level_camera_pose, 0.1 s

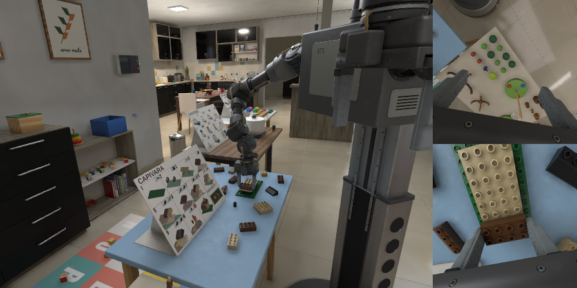R 130 569 1115, 0 100 0, 92 0 -40, 62. L 202 82 315, 0 100 0, 27 0 -96, 110. Base. Camera 619, -1 30 95, 100 3 0
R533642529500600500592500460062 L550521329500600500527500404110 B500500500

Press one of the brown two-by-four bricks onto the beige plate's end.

R533642529500600500592500460053
